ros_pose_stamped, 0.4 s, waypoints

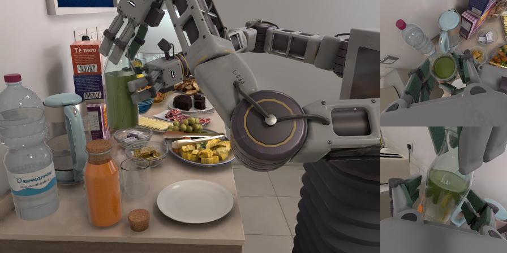R 683 -29 311, 77 60 -21, 61 -79 0, 98. L 683 -25 400, 52 -18 -83, -33 -94 0, 53. Camera 494 700 489, 4 -94 -35, -100 -4 0
right_pose: {position: {x: 0.6826, y: -0.0291, z: 0.3112}, orientation: {x: -0.737, y: -0.252, z: -0.592, w: 0.204}}
right_gripper: {position: 0.0983}
left_pose: {position: {x: 0.6829, y: -0.0248, z: 0.4001}, orientation: {x: 0.944, y: -0.161, z: 0.286, w: 0.047}}
left_gripper: {position: 0.0531}

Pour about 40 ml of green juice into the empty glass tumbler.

right_pose: {position: {x: 0.6917, y: -0.0220, z: 0.3095}, orientation: {x: -0.738, y: -0.252, z: -0.592, w: 0.205}}
left_pose: {position: {x: 0.6809, y: -0.0251, z: 0.4029}, orientation: {x: 0.943, y: -0.161, z: 0.287, w: 0.047}}
left_gripper: {position: 0.0434}
